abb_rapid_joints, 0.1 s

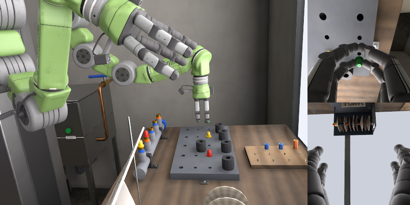R joints 30 -2 50 103 67 -123 -62, 568 -362 367, 82 0 -57, 0 100 0, 126, tips 18 -74 147, 18 74 147, -18 74 147, -18 -74 147. L joints 3 13 35 56 133 130 41, 575 219 50, 0 0 -100, -1 100 0, 0, tips 18 5 146, 18 -8 146, -18 -11 147, -18 14 147. Torso joints 731. Base. Camera 613 -794 409, -22 94 -26, 97 20 -10
T_ROB_R: MoveAbsJ [30.3,-1.8,50.3,102.7,67.4,-123.0,-61.7], vmax, fine, tool0;
T_ROB_R: g_MoveTo 126.1;
T_ROB_R: Set_thumb [18.4,-73.8,146.7];
T_ROB_R: Set_index [18.4,73.7,146.7];
T_ROB_R: Set_middle [-18.4,73.7,146.7];
T_ROB_R: Set_ring [-18.4,-73.7,146.7];
T_ROB_L: MoveAbsJ [2.5,13.3,34.6,55.9,133.0,130.0,40.8], vmax, fine, tool0;
T_ROB_L: g_MoveTo 0.0;
T_ROB_L: Set_thumb [18.5,4.8,146.3];
T_ROB_L: Set_index [18.4,-7.9,146.3];
T_ROB_L: Set_middle [-18.4,-10.9,146.8];
T_ROB_L: Set_ring [-18.4,13.9,146.6];
Set_torso [731.0];
Set_base [0.0,0.0,0.0];

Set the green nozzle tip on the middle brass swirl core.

T_ROB_R: MoveAbsJ [30.4,-1.8,50.3,102.7,67.5,-123.1,-61.7], vmax, fine, tool0;
T_ROB_R: Set_index [18.4,73.6,146.7];
T_ROB_R: Set_middle [-18.4,73.6,146.7];
T_ROB_L: MoveAbsJ [0.7,7.1,42.2,59.2,127.0,138.8,36.6], vmax, fine, tool0;
T_ROB_L: Set_thumb [18.5,1.5,145.0];
T_ROB_L: Set_index [18.4,-3.0,144.3];
T_ROB_L: Set_middle [-18.4,-5.5,144.9];
T_ROB_L: Set_ring [-18.4,8.3,144.8];
